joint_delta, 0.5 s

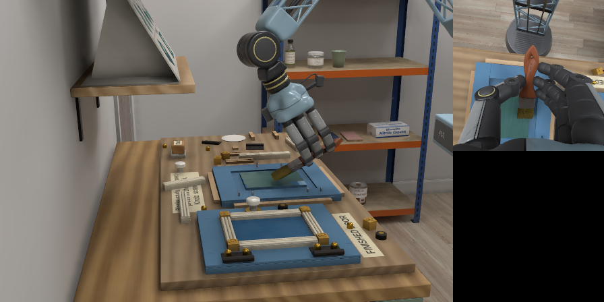R joints 17 31 29 111 -12 71 -80, 527 50 123, -49 -5 -87, -15 99 3, 12, tips 0 -17 175, 30 25 177, 0 18 177, -30 26 177. Torso joints 530. Base. Camera 743 1293 507, 0 -95 -30, -100 1 -1

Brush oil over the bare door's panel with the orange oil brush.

R502501499517498482501488t500521490i500493498m500477488r500491497 B500500500
